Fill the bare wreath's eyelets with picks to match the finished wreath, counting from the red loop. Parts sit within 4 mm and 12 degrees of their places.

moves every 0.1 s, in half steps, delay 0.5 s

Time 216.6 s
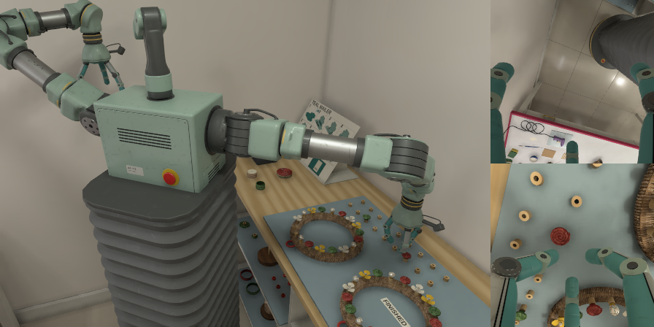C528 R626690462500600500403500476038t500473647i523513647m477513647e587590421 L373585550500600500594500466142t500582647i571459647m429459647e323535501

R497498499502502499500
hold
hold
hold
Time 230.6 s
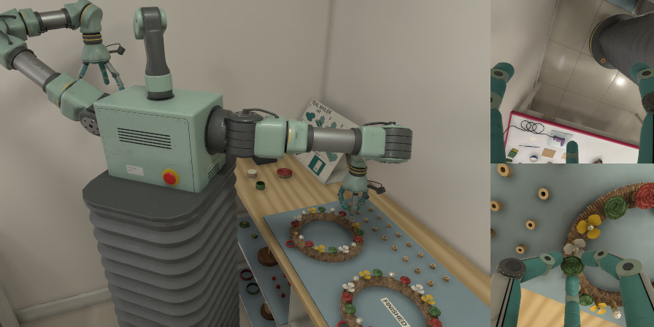C528 R592686505501600500405501470027t500478646i518511646m481511646e590592444 L373585550500600500594500466142t500582647i571459647m429459647e323535501

R387498456i495495498
R396498460
R412498467
R428500474
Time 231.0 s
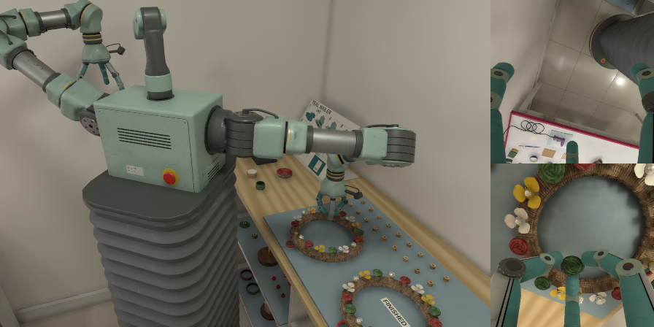C528 R571685498501600500405501469027t500478646i518511646m481511646e590592439 L373585550500600500594500466142t500582647i571459647m429459647e323535501

R449502482e500508528
R466504486
R481504493
R490504495t500506498i493496497m505496498
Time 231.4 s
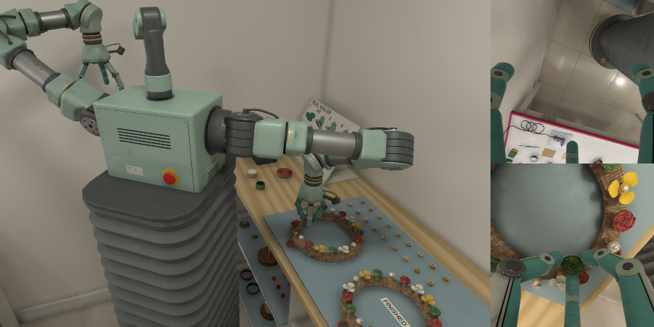C528 R552685490501600500405501470028t500478646i519510647m481511646e590594440 L373585550500600500594500466142t500582647i571459647m429459647e323535501

hold
hold
hold
R501508497
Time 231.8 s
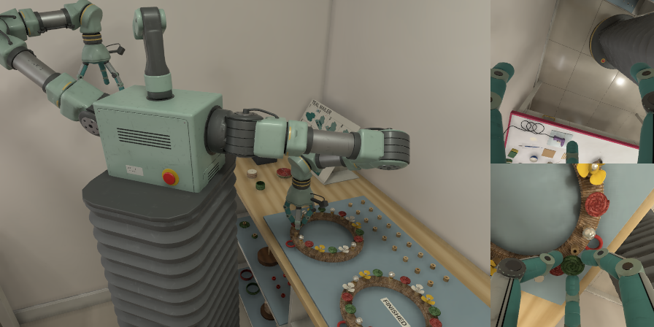C528 R544686487500600500405500470028t500478646i519510647m481511646e590596444 L373585550500600500594500466142t500582647i571459647m429459647e323535501

R501516497
R499520498
R500516500
R500514500
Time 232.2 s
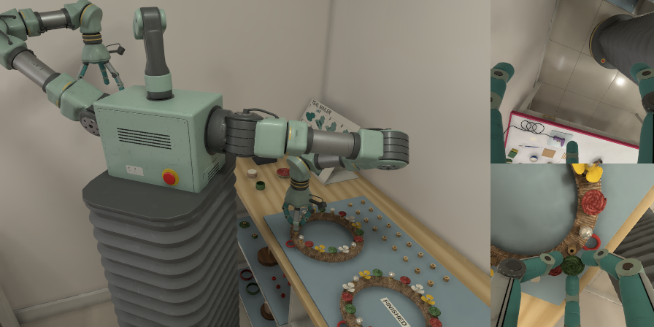C528 R543687487500600500405500470027t500478646i519510647m481511646e590597445 L373585550500600500594500466142t500582647i571459647m429459647e323535501

R502510499
R499506498
hold
hold
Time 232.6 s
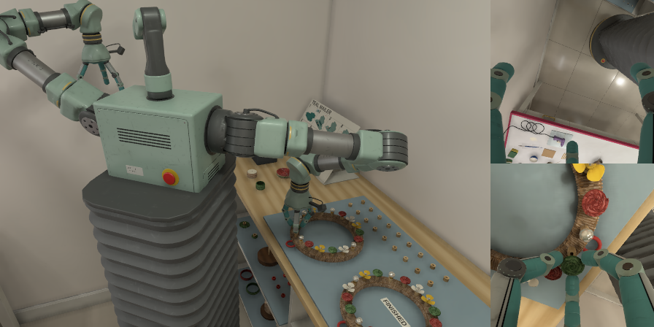C528 R543690487500600500405500470027t500478646i519510647m481511646e589598446 L373585550500600500594500466142t500582647i571459647m429459647e323535501

hold
R499504498
R499510498
R499512498
